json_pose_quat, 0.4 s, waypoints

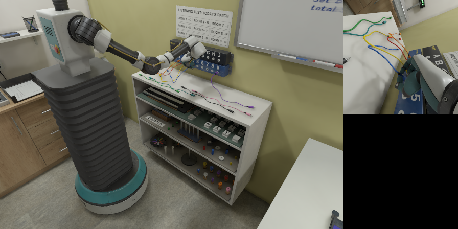R 614 -288 955, 48 13 -87, -9 99 10, 1, tips 19 35 107, 18 57 108, 7 45 62, -10 43 55, -22 42 50. Base. Camera -459 -1155 1549, 58 57 -58, 68 -73 -3
{"arm": {"position": [0.614, -0.288, 0.955], "rotation": [0.250, -0.030, 0.966, 0.058], "gripper": 0.001, "thumb": [0.019, 0.035, 0.107], "index": [0.018, 0.057, 0.108], "middle": [0.007, 0.045, 0.062], "ring": [-0.010, 0.043, 0.055], "little": [-0.022, 0.042, 0.050]}, "base": [0.000, 0.000, 0.000]}

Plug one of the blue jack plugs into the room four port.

{"arm": {"position": [0.622, -0.288, 0.954], "rotation": [0.251, -0.034, 0.965, 0.063], "gripper": 0.000, "thumb": [0.019, 0.044, 0.102], "index": [0.020, 0.047, 0.102], "ring": [-0.010, 0.044, 0.055], "little": [-0.021, 0.041, 0.051]}}
